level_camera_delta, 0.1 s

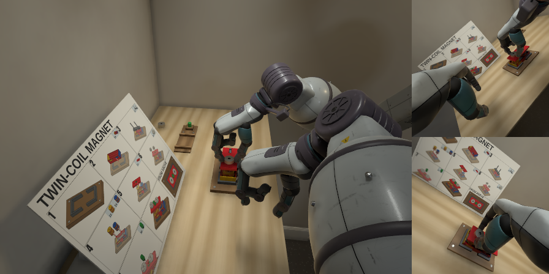R 72 478 645, -1 100 -1, -99 -1 12, 11, tips 21 37 153, 23 82 154, 9 55 80. L 116 416 403, -1 100 0, 90 1 -43, 29, tips 22 -24 154, 22 -92 155, 9 -54 92. Base. Camera 570, 0 54 84, 100 0 0

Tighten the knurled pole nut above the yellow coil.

R500499500502557500489t502509498i501492498m500500499 L500500500500500500501t500500500i500500500m500499500
